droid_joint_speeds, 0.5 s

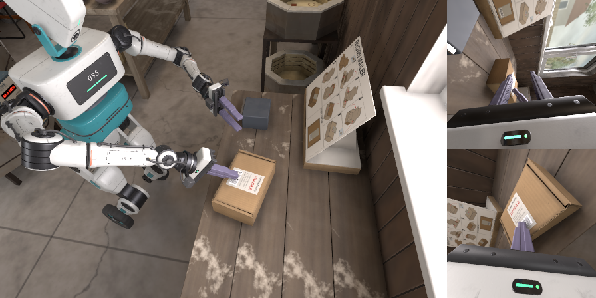R joints 107 20 -131 77 86 -13 125, 700 -36 848, 62 46 -63, -51 -38 -77, 0. L joints 31 46 -41 109 12 -21 136, 635 144 907, 88 -47 -9, 10 0 99, 50. Torso joints 246. Base. Camera 946 -474 1634, -33 52 -79, 89 45 -7

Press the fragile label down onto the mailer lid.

[0.06, 0.15, 0.26, 0.05, 0.20, -0.26, -0.33, 0.69, 0.00, 0.00, 0.00, 0.01, 0.00, 0.00, 0.00, 0.61, -0.001, 0.000, 0.000, 0.000]
